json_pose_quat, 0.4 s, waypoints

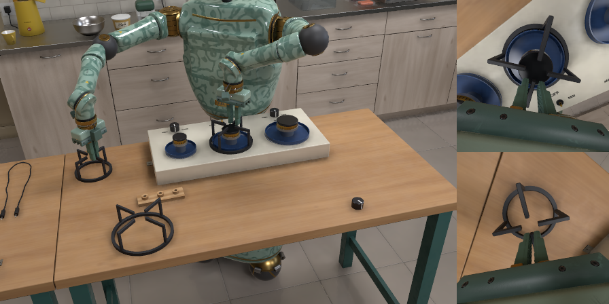R 610 -279 77, -1 0 -100, -98 19 1, 7. L 322 125 138, 0 0 -100, -14 -99 0, 18. Base. Camera 1698 717 947, -77 -35 -53, -39 92 -4
{"right": {"position": [0.610, -0.279, 0.077], "rotation": [0.006, 0.636, -0.772, -0.003], "gripper": 0.007}, "left": {"position": [0.322, 0.125, 0.138], "rotation": [0.002, 0.997, -0.073, 0.001], "gripper": 0.018}, "base": [0.000, 0.000, 0.000]}

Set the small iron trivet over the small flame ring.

{"right": {"position": [0.610, -0.277, 0.122], "rotation": [0.007, 0.636, -0.772, -0.004], "gripper": 0.000}, "left": {"position": [0.329, 0.148, 0.165], "rotation": [0.002, 0.998, -0.060, 0.000]}}
